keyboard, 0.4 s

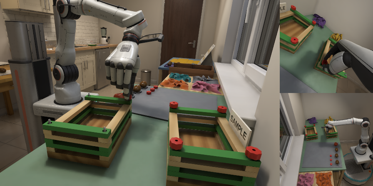R -36 214 618, 0 100 0, -26 0 -97, 8, tips 18 47 177, 24 90 179, 9 63 98, -14 59 88, -31 58 80. Base. Camera 347, 1 32 95, 100 -4 0

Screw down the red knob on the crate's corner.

> z7 thumb -5 -17 2 index -1 16 2
